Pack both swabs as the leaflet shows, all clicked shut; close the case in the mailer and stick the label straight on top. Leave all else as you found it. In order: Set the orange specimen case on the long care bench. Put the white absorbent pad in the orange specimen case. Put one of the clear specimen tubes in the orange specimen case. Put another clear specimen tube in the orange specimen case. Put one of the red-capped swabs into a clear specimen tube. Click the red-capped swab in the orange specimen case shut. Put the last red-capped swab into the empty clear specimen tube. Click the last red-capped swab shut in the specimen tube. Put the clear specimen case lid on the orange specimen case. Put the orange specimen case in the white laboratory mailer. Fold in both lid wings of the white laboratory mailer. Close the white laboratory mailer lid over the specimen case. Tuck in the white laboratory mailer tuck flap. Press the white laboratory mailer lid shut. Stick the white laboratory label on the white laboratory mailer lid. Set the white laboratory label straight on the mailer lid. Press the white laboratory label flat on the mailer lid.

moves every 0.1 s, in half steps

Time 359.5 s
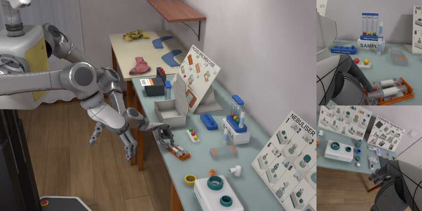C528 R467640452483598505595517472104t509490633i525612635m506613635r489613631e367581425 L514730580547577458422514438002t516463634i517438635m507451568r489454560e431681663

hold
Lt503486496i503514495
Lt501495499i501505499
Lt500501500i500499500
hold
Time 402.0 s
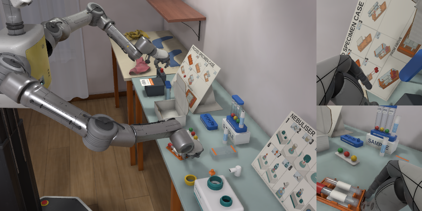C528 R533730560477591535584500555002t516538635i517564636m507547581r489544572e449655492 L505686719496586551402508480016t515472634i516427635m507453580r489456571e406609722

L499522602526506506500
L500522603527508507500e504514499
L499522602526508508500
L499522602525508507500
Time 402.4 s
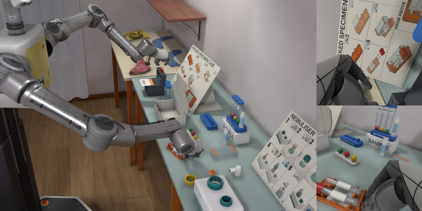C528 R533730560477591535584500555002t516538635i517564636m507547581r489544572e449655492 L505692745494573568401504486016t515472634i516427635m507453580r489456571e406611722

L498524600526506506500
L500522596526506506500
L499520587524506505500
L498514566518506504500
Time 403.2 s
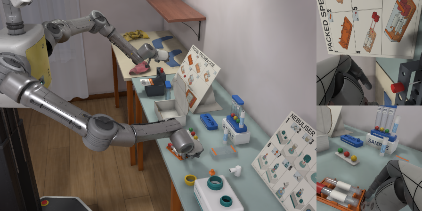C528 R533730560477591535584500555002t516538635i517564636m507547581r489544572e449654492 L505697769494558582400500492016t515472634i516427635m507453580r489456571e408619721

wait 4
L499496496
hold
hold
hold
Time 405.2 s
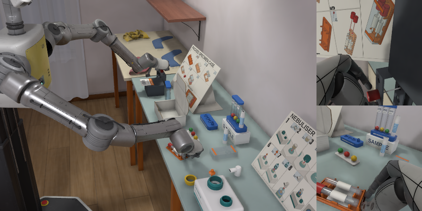C528 R533730560477591535584500555002t516538635i517564636m507547581r489544572e449654492 L505712769494558581400500492016t515472634i516427635m507453580r489456571e411631718

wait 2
L498496497t501498500i500501500
Lt501495500i500504500
Lt501495500
Lt501496500i500504500
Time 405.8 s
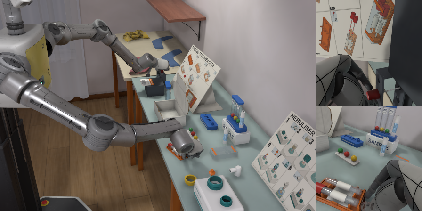C528 R533730560477591535584500555002t516538635i517564636m507547581r489544572e449654492 L505712769494558581400500492010t516468634i517430635m507453580r489456571e411631718

Lt501496500i500504500
Lt501496500i500504500
Li500505500
Lt500494498i501507498m500500499r500500499
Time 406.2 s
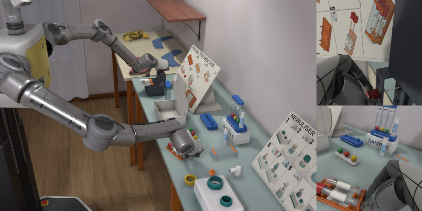C528 R533730560477591535584500555002t516538635i517564636m507547581r489544572e449654492 L505712769494558581400501492007t516466635i516433636m507453580r489456571e411631718

Lt501486495i502514495m500500496r500500497
Lt502479492i504520492
Lt502479493m500500497r500500497
Lt502479493i503520493m500500497r500500497
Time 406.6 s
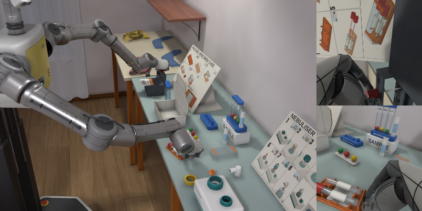C528 R533730560477591535584500555002t516538635i517564636m507547581r489544572e449654492 L505712769494558582400501492005t516464634i518434635m507453576r489456568e411631718

Lt502480493m500500497r500500497
Lt502480493m500500497r500500497
Lt502480493m500500497r500499497
Lt502480493m500500497r500499497
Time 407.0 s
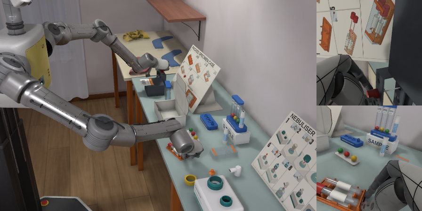C528 R533730560477591535584500555002t516538635i517564636m507547581r489544572e449654492 L505712769494558581400501492005t516464634i517434635m507452573r489456564e411631718

L496490498t502480493m500500497r500499497
L496484498t502480493m500500497
L499470498t502480493m500500497r500499498
L499458498t502480493m500499498
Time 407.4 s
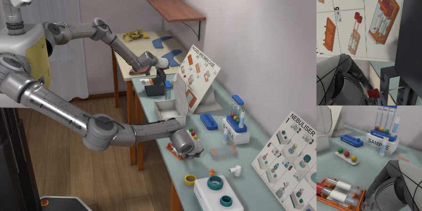C528 R533730560477591535584500555002t516538635i517564636m507547581r489544572e449654492 L506708769494558581400501492005t516464634i517434635m507452569r489455561e410629719

L497448500t502480493m500499498r500498499e502466506
L496442498t502480493
L496436498t502480493
L499436498t502480493i504520492
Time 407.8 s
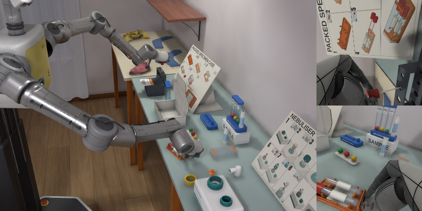C528 R533730560477591535584500555002t516538635i517564636m507547581r489544572e449655492 L505697769494558582400501492006t516464634i517434635m507451567r489453560e408620721

L497436500t502480493
L499436498t501480493
L496438495t501480493
L497440492497500500500t502480493
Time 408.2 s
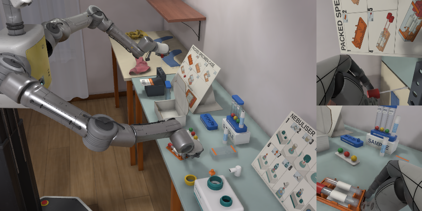C528 R533730560477591535584500555002t516538635i517564636m507547581r489544572e449655492 L505684769494558581400501492006t516464634i519435635m507451567r489453560e405613723

L496446481489498495500t502480493
L497452468481494491500t502480493
L498460452473492490500t502480493
L496466444469492488500t502480493
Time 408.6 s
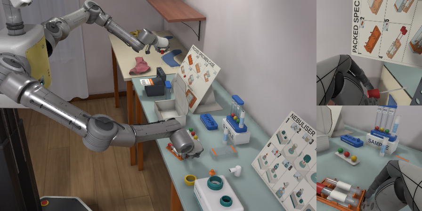C528 R533730560477591535584500555002t516538635i517564636m507547581r489544572e449655492 L505676761495570572401506488006t516464634i519435635m507451567r489453560e401606724

L497468438468492486500t502480493e488470501
L495472435466492487500t503480493
L496476426470494489500t503480493
L497484414476494490500t503480493
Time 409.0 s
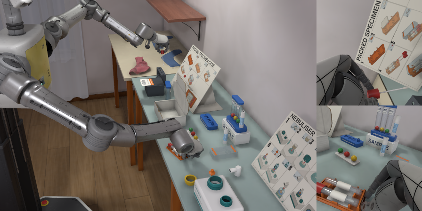C528 R533730560477591535584500555002t516538635i517564636m507547581r489544572e449655492 L505672746500584555402511482006t516464634i519435635m507451567r489453560e397600724

L496490399481494491500t503480493
L496496392484496494500
L497498389486498495500
L497498389486496495500e530506491
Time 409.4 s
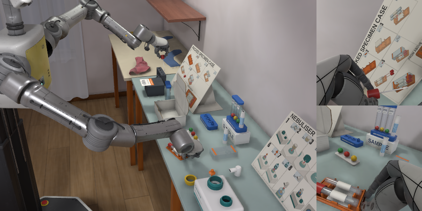C528 R533730560477591535584500555002t516538635i517564636m507547581r489544572e449655492 L505671724503589545404514478006t516464634i519435635m507451567r489453560e398600724

L497496389486496495500
L498496388486498495500
L495498387486498495500
L495496387485496496500
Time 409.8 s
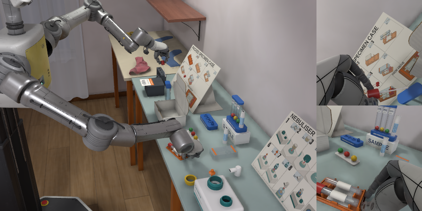C528 R533730560477591535584500555002t516538635i517564636m507547581r489544572e449654492 L505671700506593536405516474006t516464634i519435635m507451567r489453560e404602722

L497496389485496496500e546518482
L497496386486496495500e552518477
L495498387486498495500e553522474
L495498387486498495500e555524473
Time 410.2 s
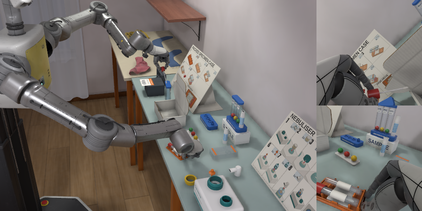C528 R533730560477591535584500555002t516538635i517564636m507547581r489544572e449655492 L505671677509596527406517470006t516464634i519435635m507451567r489453560e413606719

L495498387486496495500
L497496386486496495500
L495498387486498495500
L497498389485498493500e565528453
